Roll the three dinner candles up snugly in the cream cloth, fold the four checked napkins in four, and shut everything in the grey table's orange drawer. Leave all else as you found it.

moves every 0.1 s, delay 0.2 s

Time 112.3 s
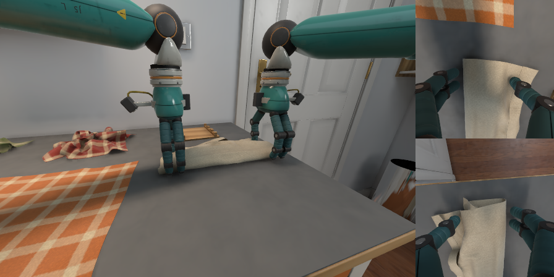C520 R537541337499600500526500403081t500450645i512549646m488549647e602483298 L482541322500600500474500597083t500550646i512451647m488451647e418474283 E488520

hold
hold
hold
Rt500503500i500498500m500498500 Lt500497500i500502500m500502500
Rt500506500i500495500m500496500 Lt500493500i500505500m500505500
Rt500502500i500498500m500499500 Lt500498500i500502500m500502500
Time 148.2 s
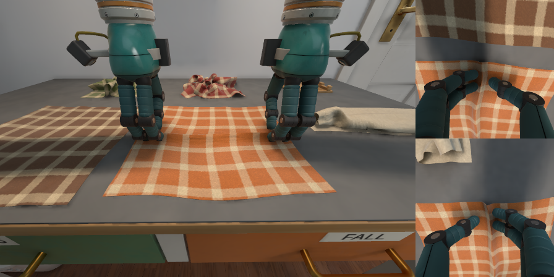C535 R529534306500600499501499400018t500484642i512519644m488519644e603478289 L477534305500600498500502600016t500515642i512482644m488482644e404467294 E500535

Rt500493501i500506501 Lt500506501i500496501
Lt500504501
R500500500t500495500i500504500 L500500500t500504501i500496501
Rt500496501i500504501
hold
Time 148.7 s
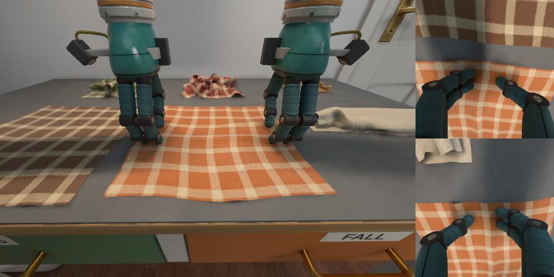C535 R529534306500600499501499400036t500473645i512526646m488526646e603478289 L477534305500600498500502600035t500526645i512475646m488474646e404467294 E500535

Rt500499500i500501500
Li500498500
Ri500499500m500499500 Li500499500
R500498500t500504500i500495500m500495500 L500499500t500495500i500505500m500504501
R500495500t500501500i500499500m500499500 L500495500t500498500i500501500m500500501
R500495501t500492500i500509500m500511500 L500494501t500510500i500490500m500489500
R500497502 L500496502t500511500
R500498503499500500500 L500499502499500500500
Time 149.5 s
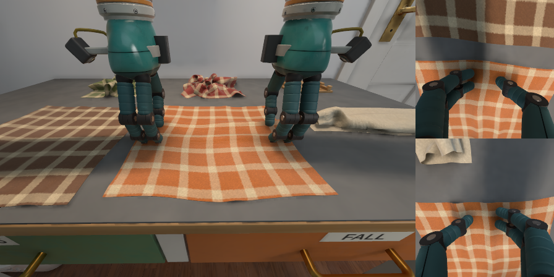C535 R529533306500600499501499400035t500473645i512525647m488524647e603477289 L477533305500600498500502600033t500526646i512475647m488476647e404466294 E500535

R500499504498500500500 L500500502
R500500503 L500500502499500500500m500499500
R500500502 L500499502499500500500
R500500502 L501500502
R500502501 L501502501
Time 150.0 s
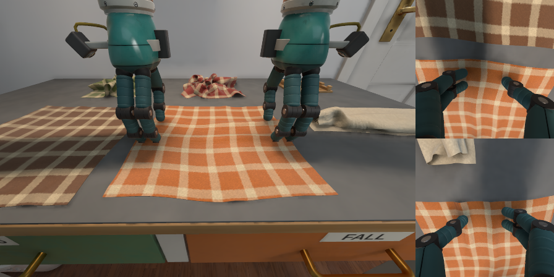C535 R529532307500600497501497400055t500464645i512535647m488536647e602477290 L477532306500600497500503600055t500537646i512464647m488464646e404466294 E500535

R500504500 L500504500
R500505500 L499505500
R500505500 L500505500
R500505500 L500505500
hold
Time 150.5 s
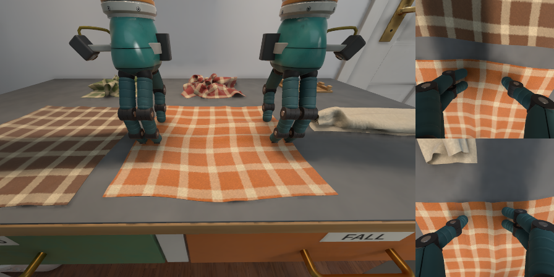C535 R529533308500600497501497400055t500463645i512535647m488536647e602477290 L477533307500600497500503600055t500537646i512464647m488464646e404466294 E500535

R500503500499500500500 L500503499t500501500
hold
Rt500498501
Rt500500501i500499500m500499500 Li500501500m500501500
Rt500502500i500498500m500498500 Lt500497500i500502500m500502500
